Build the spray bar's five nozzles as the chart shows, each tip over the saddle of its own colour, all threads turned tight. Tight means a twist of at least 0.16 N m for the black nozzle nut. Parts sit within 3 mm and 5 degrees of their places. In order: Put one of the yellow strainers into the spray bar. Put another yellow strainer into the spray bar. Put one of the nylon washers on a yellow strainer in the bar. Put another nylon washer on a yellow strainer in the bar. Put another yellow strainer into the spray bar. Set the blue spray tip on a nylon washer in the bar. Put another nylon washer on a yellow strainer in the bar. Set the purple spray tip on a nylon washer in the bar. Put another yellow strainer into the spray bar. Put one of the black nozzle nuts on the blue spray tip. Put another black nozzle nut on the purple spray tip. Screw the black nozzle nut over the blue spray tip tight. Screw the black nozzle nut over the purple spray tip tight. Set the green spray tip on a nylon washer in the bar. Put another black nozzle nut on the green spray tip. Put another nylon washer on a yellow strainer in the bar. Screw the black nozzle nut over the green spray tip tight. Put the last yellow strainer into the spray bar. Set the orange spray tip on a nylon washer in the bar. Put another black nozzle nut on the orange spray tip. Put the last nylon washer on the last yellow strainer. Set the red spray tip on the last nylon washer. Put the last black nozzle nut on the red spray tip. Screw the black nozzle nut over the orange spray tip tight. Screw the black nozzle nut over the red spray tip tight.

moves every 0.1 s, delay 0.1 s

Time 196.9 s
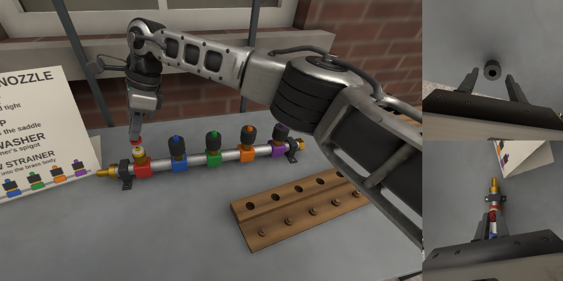C541 R453574336466593486462500592015e533531307 L370598258500600500596500529060e382539187

R499510500 L500515499
R500507500 L500515500
R500506500 L500515500
R500505500 L500511500e499503503
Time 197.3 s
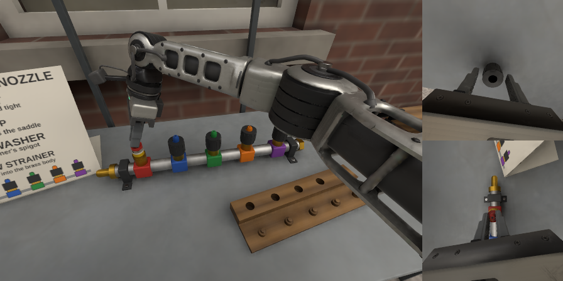C541 R452578336465593486462500592015e533533307 L370605258500600500596500529060e382538187

R500503500 L500506500
L500503501
R500500500
hold
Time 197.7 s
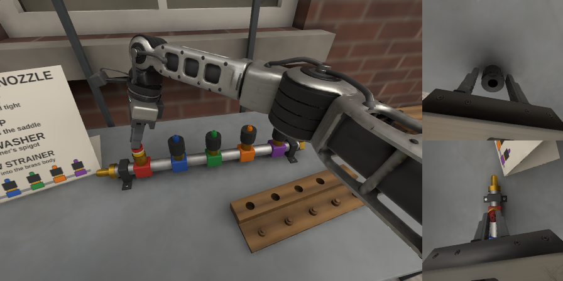C541 R452579336465593486462500592015e533534307 L370607258500600500596500529060e382539188

hold
R500500500500500500540 L500499500500500500476
R500500500500500500540
R500500500500500500528
hold
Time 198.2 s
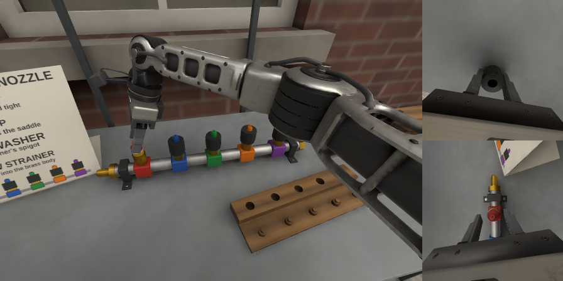C541 R452579336465593486462500592055e533534307 L370607258500600500596500529040e382539188

hold
L500500500500500500494
R500499500 L500499500
R500492500 L502493501
R502484500500499500500 L505485504
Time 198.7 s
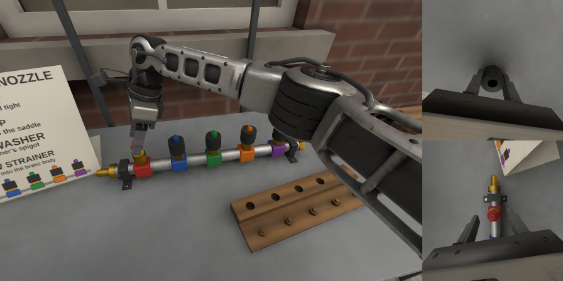C541 R452579336465593486462500592060e533534307 L370607258500600500596500529040e382539188

R513484502501497499500 L513481512500497500500
R524487505501494498500 L522479522500493500500
R531492506501489497500 L530478529500489500500e487503526
R534495505502485496500 L534479532500486500500
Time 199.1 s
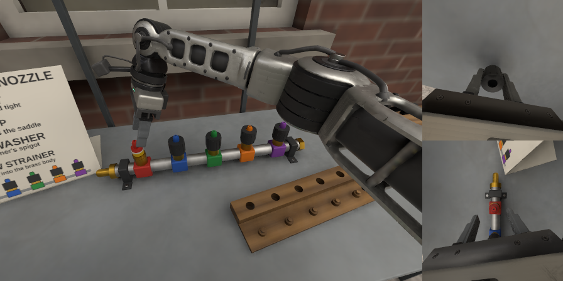C541 R458573337468593485458500591060e537530308 L376599263500600500594500533040e380538191

R535497506503482495500 L535481533500483500500
R535498506503481495500 L536483534500482500500
R535499507504480495500 L536484534500481499500
R535499507504479495500 L536483534500479499500
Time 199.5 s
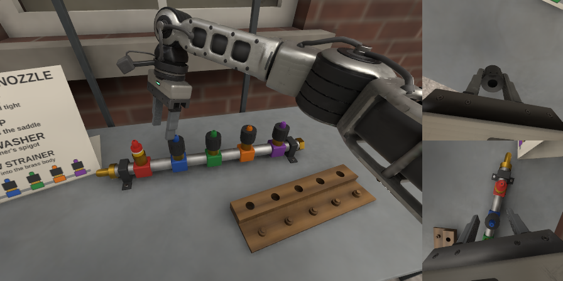C541 R472571340478596482436500577060e544529309 L391591277499600500584500554040e373537207

R535499506505478495500 L536484534500478500500
R535499507505478496500 L537485534500479500500
R535499508506478496500 L537485534500479500500
R535499508506478497500 L536485535500478500500
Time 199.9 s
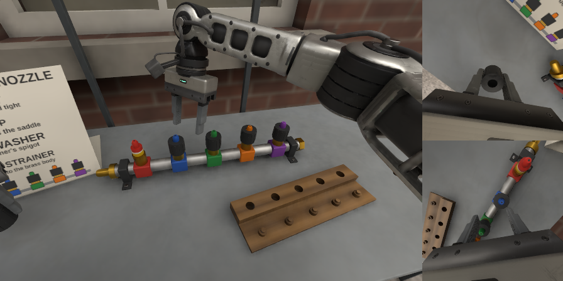C541 R488571343490598484415500553060e551527310 L407584292500600500563500577040e371533230

R534499507506478497500 L536486535501478500500e512486551
R534500508506479498500 L537486535501479500500
R534500508506480499500 L537486534500480499500
R534500508506481499500 L537487534500481499500
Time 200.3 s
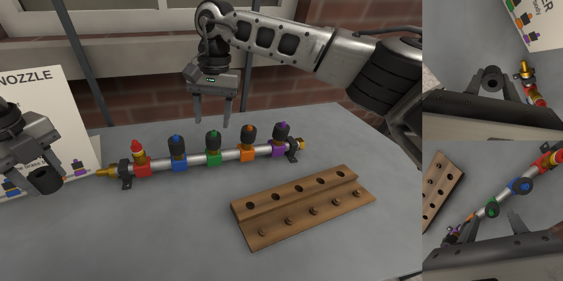C541 R503570346498600491403500522060e562526310 L422577307499600500536500593040e376527253

R533500508505483499500 L537488535501483500500
R532501508504485499500 L537488535501485500500
R531502507503490500500 L537488535500488500500
R528503505501495500500 L536489534500491500500
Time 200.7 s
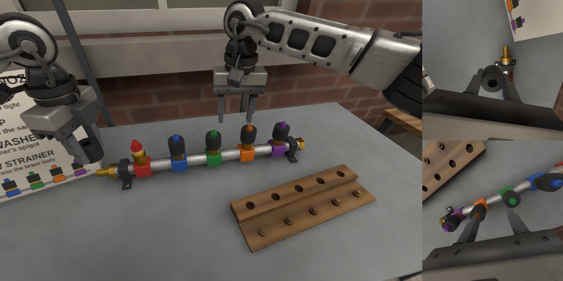C541 R519571350500600499400500494060e577526307 L440571324500600500509500600040e391522277

R520503504 L529492528501495500500
R511503503 L521496520
R504502501 L512499512
R502502500 L506501507
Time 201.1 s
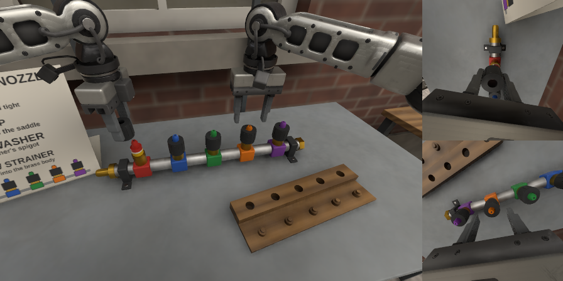C541 R526572352500600500400500492060e581527306 L452568335500600500502500600040e401520285

L502501503
hold
hold
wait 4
R499503500500490500492
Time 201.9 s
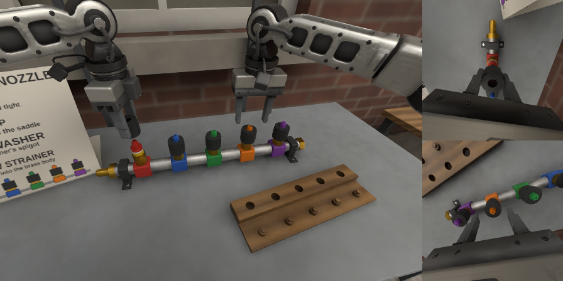C541 R527572352500600500400500492060e581527305 L453568336500600500502500600040e402520286

R499508500500479500500
R500519499500474500500
R500527500500474500500
R500526500500483500500
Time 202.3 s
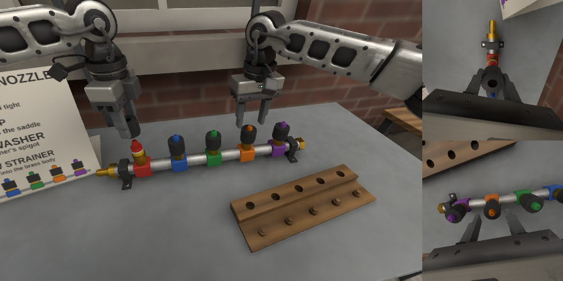C541 R526576351500600500405500468052e581529306 L453568336500600500502500600040e402520286

R500519500
R500512500
R500507500
R500504500
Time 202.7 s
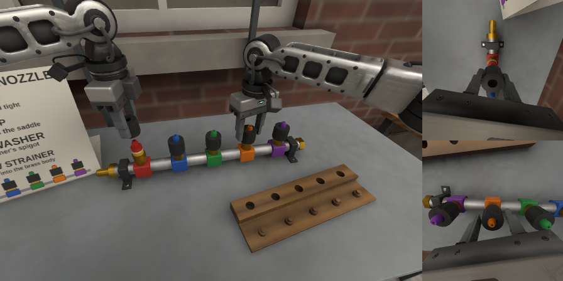C541 R526585351500600500411500454052e582533306 L453568336500600500502500600040e402520286

hold
hold
hold
R500499500500500500483
hold
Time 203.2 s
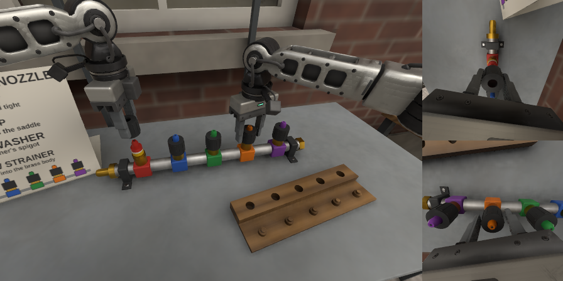C541 R526586351500600500411500454052e582534306 L453568336500600500502500600040e402520286

hold
hold
R500500500500512500500 L500504500500491500500e500498500
R500501500500534500494 L501512500500473500500
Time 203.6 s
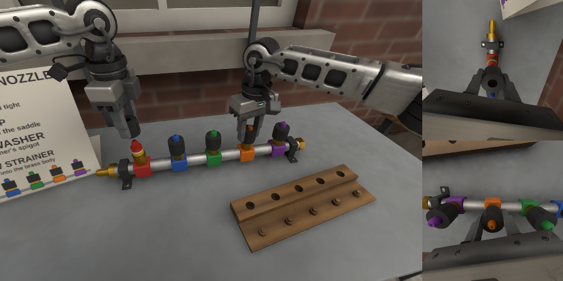C541 R526586351500600500410500456040e582534306 L453569336500600500501500600040e402520286

R500501500500550500500 L501519500500469500500
R500502500500555500500 L500522500500481500500
R500502500500556500500 L499520500500493499500
R500502500500556500500e502498500 L500518500
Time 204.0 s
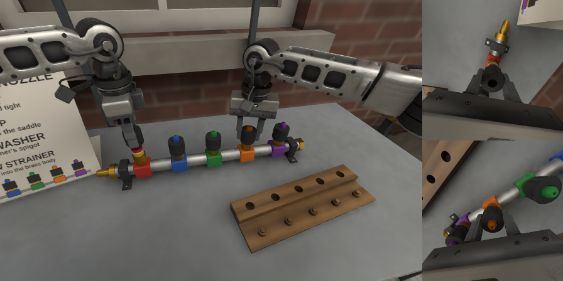C541 R526586351500600500407500536040e582535306 L453578336500600500467500595040e401524286

R500502500500556500500 L500515500500500500500
R500502500500556500500 L500514500
R500502500500556500500 L500512500500506500500
R500502500500556500500 L500509500500517500500
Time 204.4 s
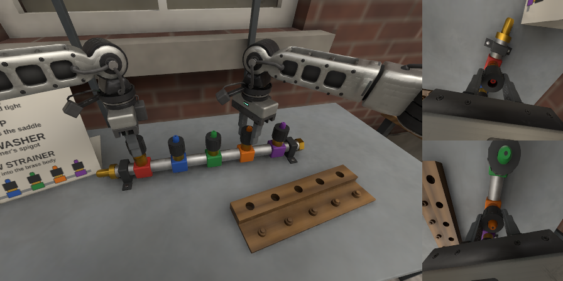C541 R526587352500600500454500589040e582534306 L453584336500600500468500595040e401526286

R501502500500556500500 L500506500500531500500
R501502499500555500500 L500504500500546500500
R500502499500555500500 L500504500500556500500
R500502499500556500500 L500504500500559500500
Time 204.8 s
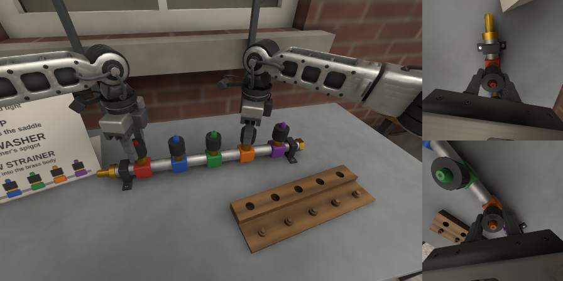C541 R526587352500600500534500594040e582535306 L453586336500600500521500598040e401528287

R500502499500556500500e500498500 L500502500500559500500e500501500
R500502499500556500500 L501502499500559500500
R500502499500556500500 L500502499500560500500
R500502499500555500500 L500502499500560500500
